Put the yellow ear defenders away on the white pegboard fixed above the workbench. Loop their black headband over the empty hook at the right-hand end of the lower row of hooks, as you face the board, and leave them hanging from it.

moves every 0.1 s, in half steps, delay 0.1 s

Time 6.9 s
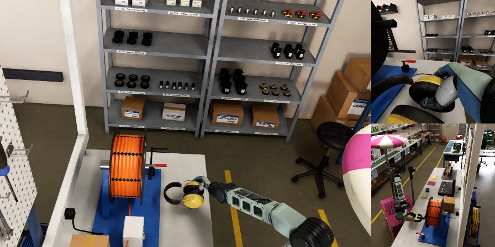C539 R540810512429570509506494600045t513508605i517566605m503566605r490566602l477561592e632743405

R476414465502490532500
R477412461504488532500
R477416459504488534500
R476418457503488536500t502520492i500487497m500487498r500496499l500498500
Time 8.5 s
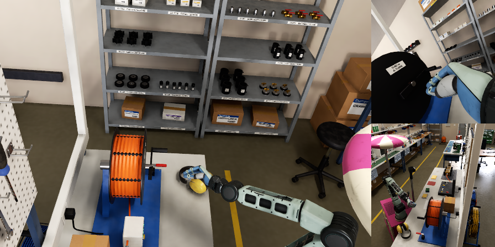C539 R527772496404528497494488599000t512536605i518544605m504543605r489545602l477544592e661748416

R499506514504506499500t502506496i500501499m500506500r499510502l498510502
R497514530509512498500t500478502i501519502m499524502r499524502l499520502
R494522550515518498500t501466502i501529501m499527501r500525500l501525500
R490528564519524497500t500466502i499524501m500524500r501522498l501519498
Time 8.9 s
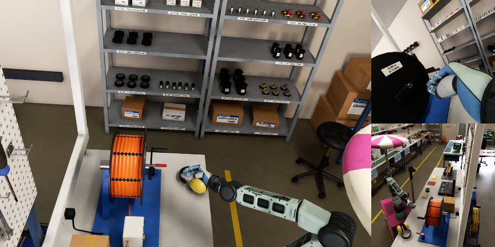C539 R527774500404529503498485599001t512537603i518549606m503551606r488554604l475554594e658747416

R490532572522528495500t500480500i498514499l501512497
R494536573520530493500m501506499l501507498
R503538571513532489500i500502499l501503499
R515536564505534487500l501501500
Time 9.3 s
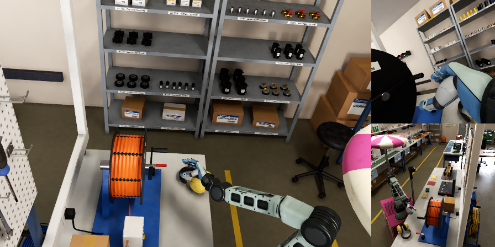C539 R525782516408531526516470594057t512504605i517574606m503574606r489575602l476575592e640742418

R529534550496532484500l500501500
R539530534488530483500
R546524524482528483500
R549522517478526482500
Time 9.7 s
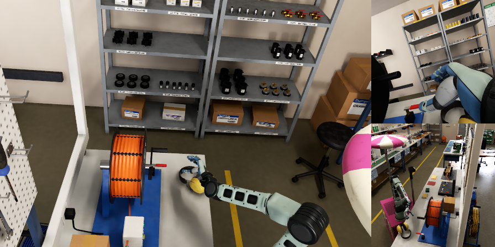C539 R533790529423544547537470588059t512503605i518575606m503575605r489576602l477577591e630740417

R549518510475524483500
R550518504473522483500
R551518502471520482500
R551516502471520484500
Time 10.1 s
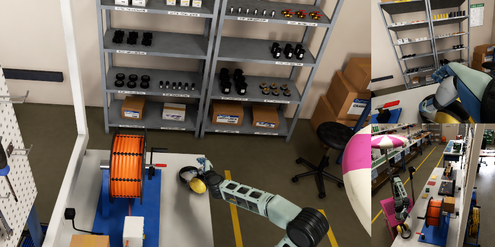C539 R543795531436559550547479586059t512503605i518575606m503575605r489576602l477577591e629741413

R551516502471520484500
R549516502473520483500
R545516501475518483500
R541512502477516486500
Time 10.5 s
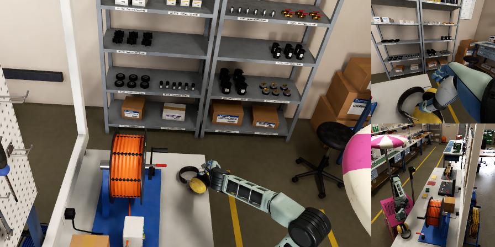C539 R554799532451576544558491581059t512503605i518575606m503575605r489576602l477577591e631741414

R533510500482512489500
R522506501487510493500
R510502500
hold
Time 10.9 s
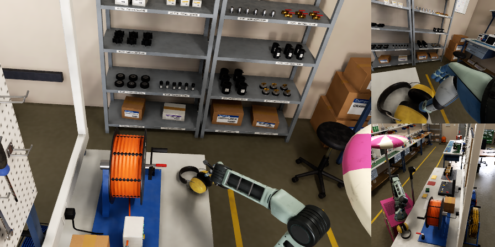C539 R561802532462585537565497576059t512503605i518575606m503575605r489576602l477577591e630740417

hold
R504510509
R507524522502502499500
R510536533503504497500
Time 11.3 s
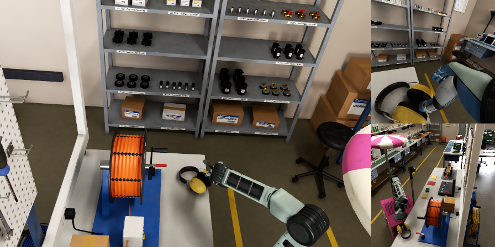C539 R562803533462585537566497575059t512503605i518575606m503575605r489576602l477577591e630740418

R509544537503504497500
R502546532
R496546524502502500500
R494542515
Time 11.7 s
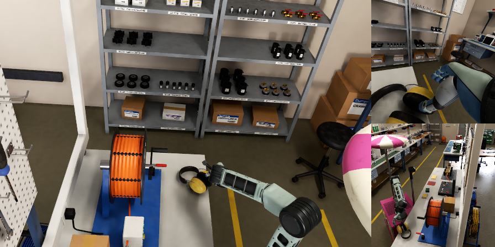C539 R563813541465585539568495573059t512503605i518575606m503575605r489576602l477577591e624739425

R492538508
R490538508
R490536508
R492534506
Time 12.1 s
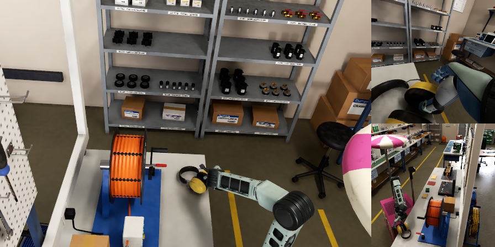C539 R561822544465585539568494573059t512503605i518575606m503575605r489576602l477577591e620739431

R493530504
R495518503
hold
hold
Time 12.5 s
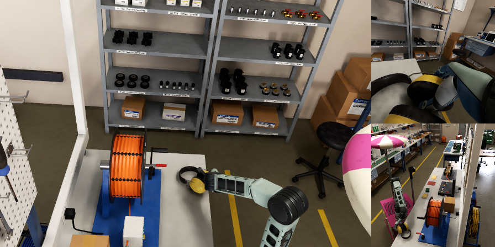C539 R560829545465585539568494573059t512503605i518575606m503575605r489576602l477577591e616739436

hold
Rt500504500i500496500m500495500r500495500l500495501
hold
Ri500496500m500495500r500495500l500495500
Rt500504500i500496500m500495500r500495500l500496500
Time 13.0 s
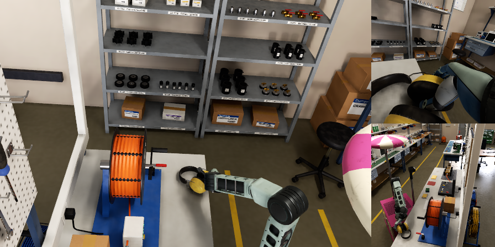C539 R560829545465585539568494573053t513506605i518571606m504571605r489571602l477572592e616739436

Rt500499500i500495500m500495500r500495500l500496500
Ri500495500m500495500r500495500l500496500
Ri500495500m500501500r500501500l500496500
Ri500495500m500502500r500502500l500496500
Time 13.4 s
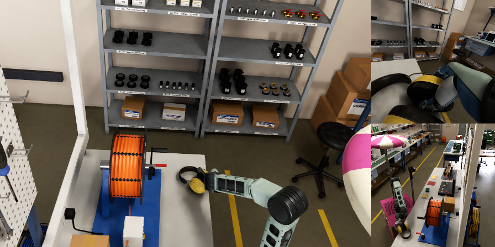C539 R560829545465585539568494573049t513504605i518566606m504566605r489566602l477567592e616739436

Rt500506500i500497500m500498500r500499500l500496500
Rt501521498i500491498m500493499
Rt502534494i499484496m500490498r500496500
Rt503537491i499481495m500490497r500495499
Rt503537491i499479495m500487497l500498500
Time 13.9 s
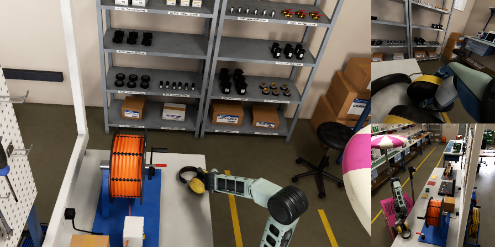C539 R560829545465585539568494573046t513507605i518565605m503566605r489567602l477562592e616739436

Ri500478495r501495499
Rl500498500
Rt502537490
hold
R493490494
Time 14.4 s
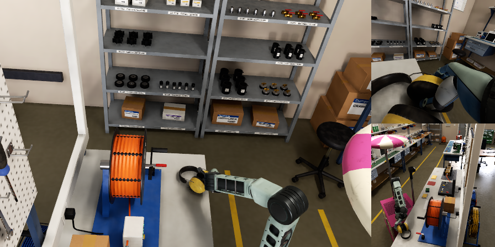C539 R560829545465585539568494573045t513507605i518565605m503565605r490565602l477560592e616739436

R484478488
R473468477502498500500
R464464464504494501500
R459464450505488503500
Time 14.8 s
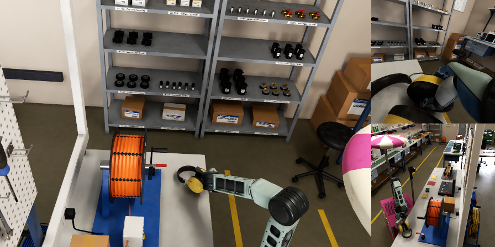C539 R555824542464584540567494574045t513507605i518565606m503565605r490566602l477560592e618739433

R455466439507484506500
R454462431510484509500
R453460426510484509500
R459454424514484510500
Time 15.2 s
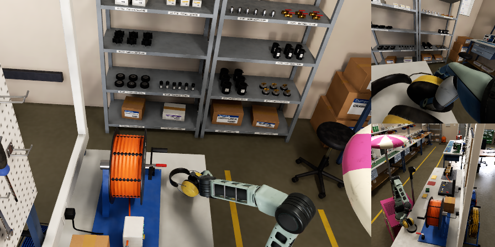C539 R546818531458581541560492580045t513507605i518564606m503565605r490566602l477560592e622739427

R467442426517484513500
R475432428521486514500
R483424430525490517500
R490420434527492517500
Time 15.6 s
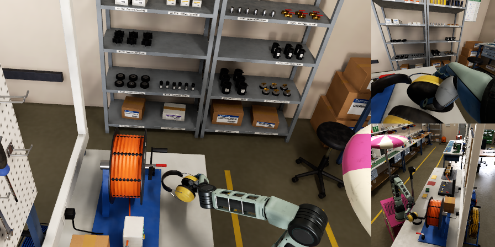C539 R538806515446571545551485584045t513507605i518564606m503565605r490566602l477560592e631741416

R495414437527494517500
R498410435528494519500
R501410440528496521500
R501408440528496521500
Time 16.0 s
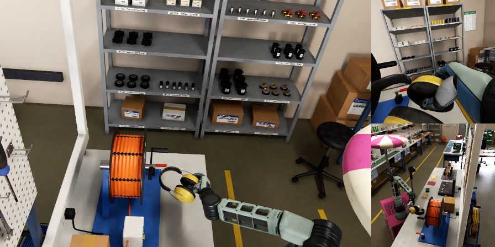C539 R536787501436553555550474583045t512507605i518564606m503565605r490566602l477560592e642745403

R496410441528496521500e526522453
R488410441526494521500
R479412443519492521500
R469414443515488522500
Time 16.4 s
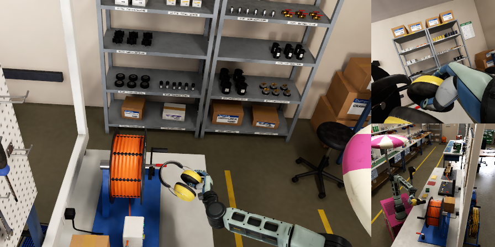C539 R534767488427530562552465578045t512507605i518564606m503565605r490566602l477560592e648749394

R460418445513486522500
R452422445509486521500
R445424447507484520500
R438428449503482521500t505538490i499480495r499496500l500498500
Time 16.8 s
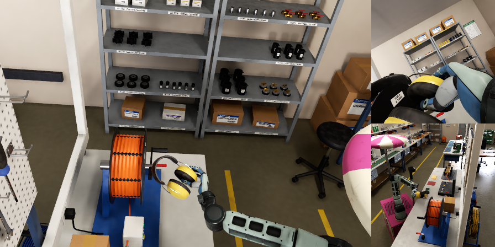C539 R525748476418512556550466580045t511507605i518564606m503565605r490566602l477560592e648750393

R434432450501482519500
R430436451499480518500
R428440451498478518500
R423440452496478517500
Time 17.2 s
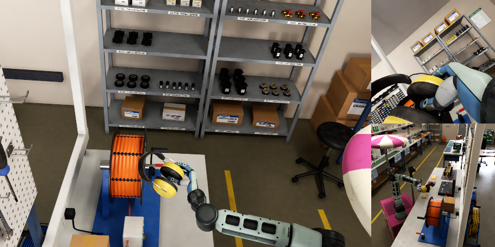C539 R510733465411499545543471586045t512507605i518564606m503565605r489565602l476559592e642746399

R421442455494478517500
R418446457494478517500
R418448457492476515500
R414448456492474515500
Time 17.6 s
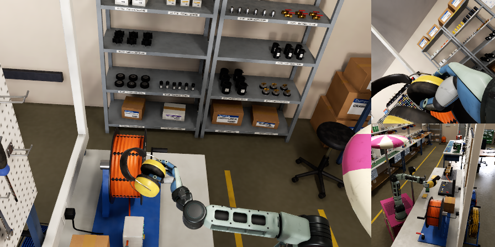C539 R490719453405489528530481594045t512507605i518564606m503565605r489565602l476559592e628741413

R414450458492476515500
R414452458490476514500
R416450458490476514500
R416450458492476515500
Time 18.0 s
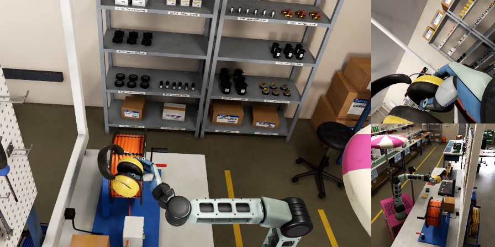C539 R473710445403481513515489598045t512507605i518564606m503565605r489565602l476559592e616739425

R412452457492474516500
R412452455490474516500
R414450456490474514500
R418452459492476515500
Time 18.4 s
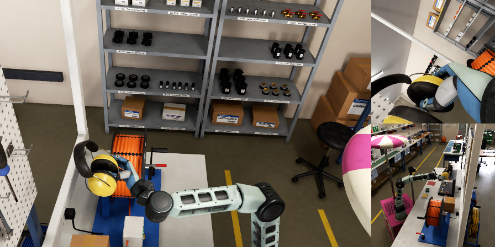C539 R453699436404471497498496600045t512507605i518564606m503565605r489565602l476559592e594742442

R421456460492478515500
R435464465493482511500
R453472474496486509500
R475480483497490505500
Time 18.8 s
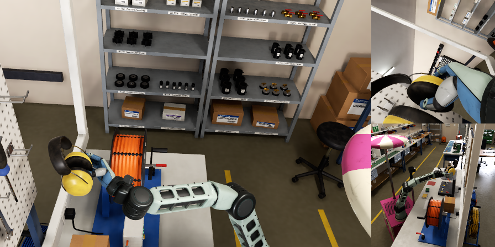C539 R435689427409462483481502598045t512507605i518564606m503565605r489565602l476559592e567752446

R491490494
hold
R504496499r501495499l501500500
hold
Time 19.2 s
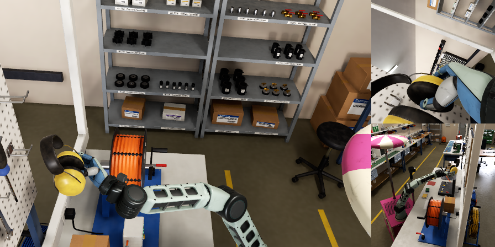C539 R432688425410460481478502597045t513507605i518564606m503565605r489565602l476559592e565753445

R495498497500502502500
R480500497499504504500
R466502496499504504500l500498500
R456502495499504504500
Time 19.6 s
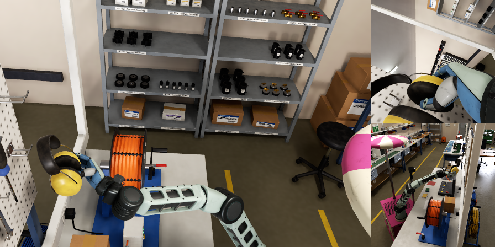C539 R429688425411459482480502598045t513507605i518564606m503565605r489565602l477560592e562754444

R454504495497504503500
R456506495t503538490l501500500
R460508496
R464510497500502502500
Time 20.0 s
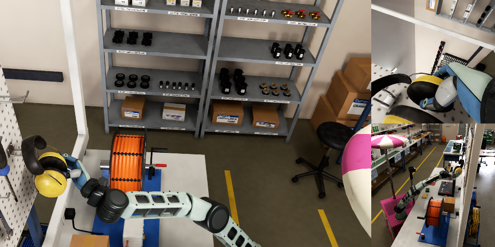C539 R418690425411457485482503598045t513507605i518564606m503565605r489565602l477559592e549763438

R472510495499504504500
R481514493499508504500
R491516494499510506500l500499499
R498518493498510508500
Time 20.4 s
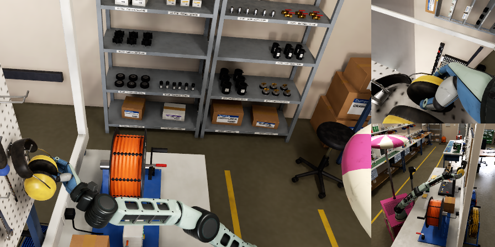C539 R412693424411455489486503599045t513507605i518564606m503565605r489565602l477559592e541769432

R503516497499510506500
R503514495499510506500
R503508495499508506500
R503504497
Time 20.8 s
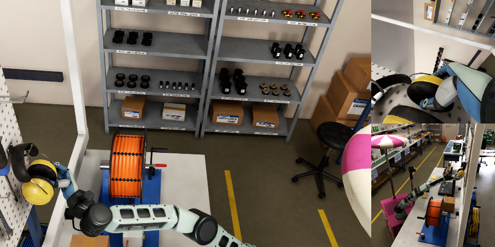C539 R412697423413451495493503600045t513507605i518564606m503565605r489565602l477559591e539771431

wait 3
Rt501520498i499489498m501494499r500498500
Rt499500500i500499500m500499500r500499500
Rt500499500i500501500m500501500r500502500l500502500
Rt500498500i500503500m500503500r500503500l500503500
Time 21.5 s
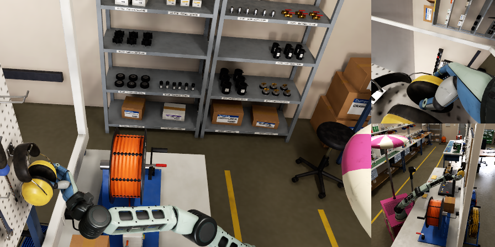C539 R412697423413450496494503600047t513505605i517565606m503565606r489565602l477559591e538772430

Rt500498500i500504500m500504500r500505500l500505500
Rt500495500i500508500m500508500r500508500l500512500
Rt500497500i500508500m500508500r500508500l501513500
Rt500501500r500505500l501509500
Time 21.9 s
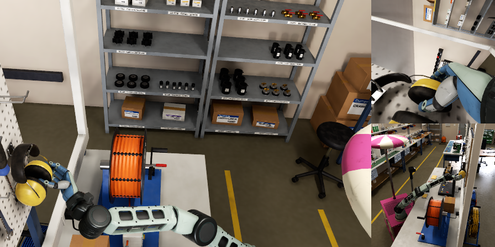C539 R412697423413450496494504600059t513500605i518572606m503572606r489572602l476569592e538772430

R511500499
R525506500
R539508502t499502500l500501500e543462544
R545510501
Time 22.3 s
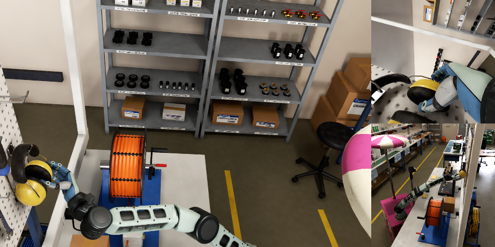C539 R413699423413450496494504600060t513502605i518575606m503575606r489576602l477575592e541769433

R551516501l500502500
R562520501
R571522503
R580526504
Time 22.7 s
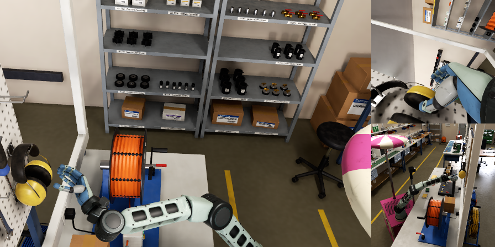C539 R424703423413450496494503600059t512503605i518575606m503575606r489576602l477576591e554759442

R584528503
R582528502
R570524501
R553518501
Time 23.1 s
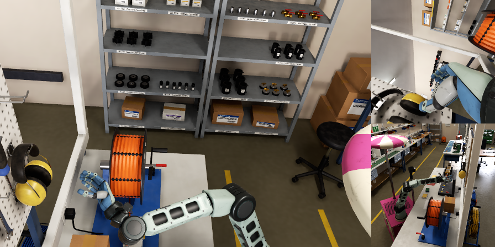C539 R441709424413450496493503600059t512503605i518575606m503575606r489576602l477575592e575748444

R531510500
R513502499
R504498499
hold
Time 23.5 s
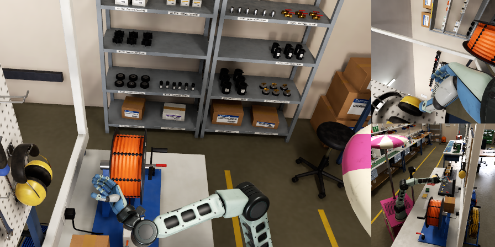C539 R449712424413450496493503600059t512503605i518575606m503575606r489576602l477575592e584745443

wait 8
R505496497
hold
R502498499
hold
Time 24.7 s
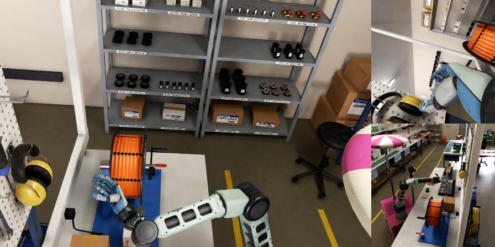C539 R449712424413451496494503600059t512503605i518575606m503575606r489576602l477575592e584745443

hold
hold
hold
hold
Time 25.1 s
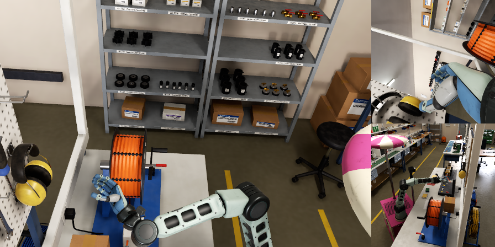C539 R449712424413451496494504600059t512503605i518575606m503575606r489576602l477575592e584745443

hold
hold
hold
hold
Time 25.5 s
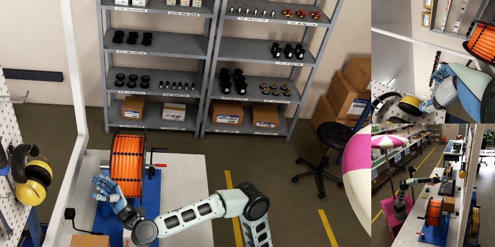C539 R449712424413451496494504600059t512503605i518575606m503575606r489576602l477575592e584745443

done
